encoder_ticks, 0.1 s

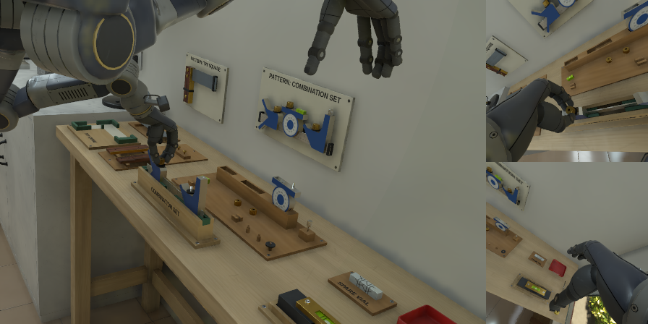R joints -27 106 55 109 -79 -113 -77, 411 -322 441, 0 0 -100, 100 0 0, 96, tips 15 -12 123, 21 106 124, 4 106 125, -13 107 122, -28 104 102. L joints 84 33 -107 121 4 -85 52, 411 223 105, 0 0 -100, -95 -31 0, 10, tips 16 -35 124, 24 -61 125, 6 -59 125, -10 -43 56, -22 -42 51. Torso joints 693. Base. Camera -96 -798 534, 56 75 -34, 82 -56 12
1741,3260,2670,3289,1146,767,1171,96,15,-12,123,21,106,124,4,106,125,-13,107,122,-28,104,102,3004,2427,832,3429,2090,1083,2635,10,16,-35,124,24,-61,125,6,-59,125,-10,-43,56,-22,-42,51,693,0,0,2048

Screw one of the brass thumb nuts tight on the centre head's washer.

1741,3259,2672,3287,1147,768,1172,96,15,-12,123,21,106,124,4,106,125,-13,107,122,-28,104,102,3060,2583,818,3415,2359,1304,2380,0,16,-44,121,23,-56,123,6,-55,123,-10,-43,56,-21,-41,51,693,0,0,2048
